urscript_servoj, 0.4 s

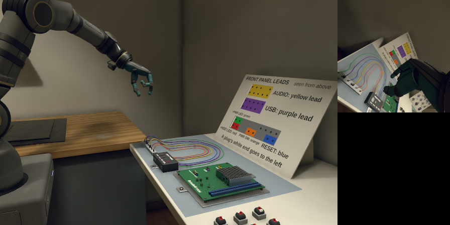R joints -19 22 31 87 -59 69 67, 489 235 995, 5 -32 -95, 99 -9 9, 16, tips 13 19 105, 13 57 105, 5 36 63. Torso joints 471. Base. Camera 256 -660 1108, 33 92 -20, 94 -34 -2
servoj([-0.3318, 0.3909, 0.5324, 1.5189, -1.0337, 1.2100, 1.1642])
rq_move(206)
set_thumb([0.013, 0.019, 0.105])
set_index([0.013, 0.057, 0.105])
set_middle([0.005, 0.036, 0.063])
set_torso([0.471])
set_base([0.000, 0.000, 0.0000])

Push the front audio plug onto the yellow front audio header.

servoj([-0.4506, 0.5557, 0.4957, 1.3732, -1.1527, 1.3228, 1.2082])
rq_move(255)
set_thumb([0.013, 0.031, 0.103])
set_index([0.014, 0.044, 0.102])
set_middle([0.005, 0.036, 0.062])
set_base([0.000, 0.000, 0.0007])
